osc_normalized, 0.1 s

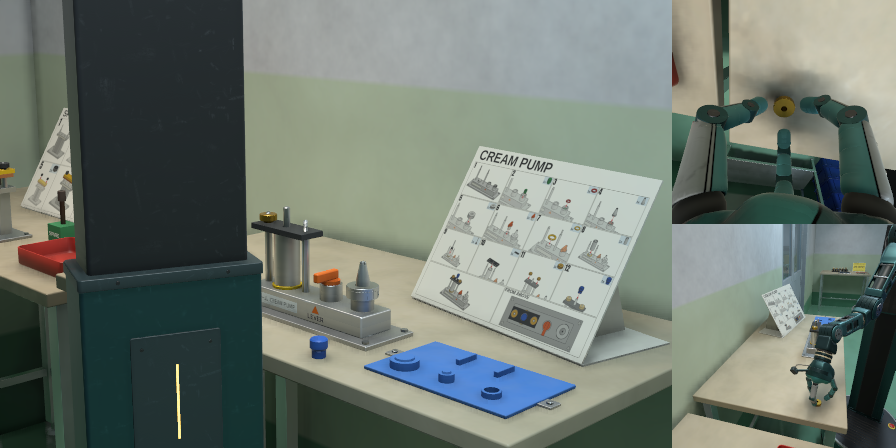R 603 -98 889, 0 0 -100, -100 -9 0, 45, tips 0 -31 152, 26 15 152, -27 15 152. Base. Camera -1422 312 1397, 90 -38 -22, -39 -92 0

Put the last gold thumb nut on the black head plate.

[0.001, 0.000, -0.028, 0.000, 0.000, 0.000, 0.39, 0.000, 0.000, 0.000, 0.000, 0.000, 0.000, 0.000, 0.000, 0.000, 0.000, 0.000, 0.000]
